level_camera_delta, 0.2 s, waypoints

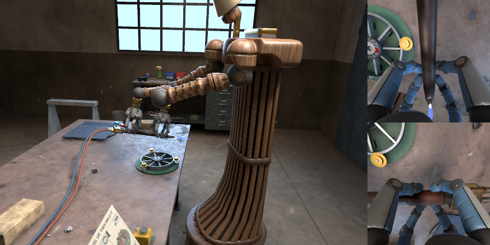R -370 637 1730, -23 97 -8, -88 -17 45, 41, tips 0 -32 177, 25 -8 174, -9 29 175, -30 8 175. L -168 689 1802, -20 98 -7, -87 -15 46, 35, tips 0 30 177, 24 -6 176, 5 -25 176, -27 5 175. Base. Camera 1571, 1 31 95, 100 -3 0

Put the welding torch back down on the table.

R482532530504497491485t498526485i477526485m527474483r528474482 L482519534504497492485t503475485i471524480m477529480r523477486 B500500500
